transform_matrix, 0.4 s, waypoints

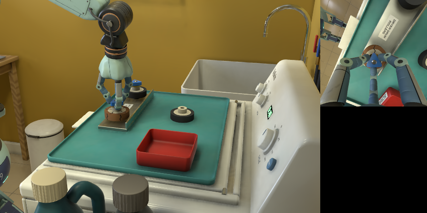R 428 82 1009, -11 18 -98, 99 -1 -11, 26, tips 0 -18 147, 18 10 147, -22 12 147. Base. Camera 769 -815 1379, -21 90 -38, 97 23 1
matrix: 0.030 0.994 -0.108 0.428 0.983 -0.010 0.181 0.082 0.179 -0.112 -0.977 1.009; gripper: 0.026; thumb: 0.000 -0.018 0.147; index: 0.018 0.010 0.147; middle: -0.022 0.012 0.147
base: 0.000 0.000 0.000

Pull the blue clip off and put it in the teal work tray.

matrix: 0.030 0.994 -0.108 0.428 0.983 -0.010 0.182 0.082 0.179 -0.112 -0.977 1.009; gripper: 0.006; thumb: 0.000 0.008 0.131; index: -0.015 -0.008 0.122; middle: 0.013 -0.007 0.125
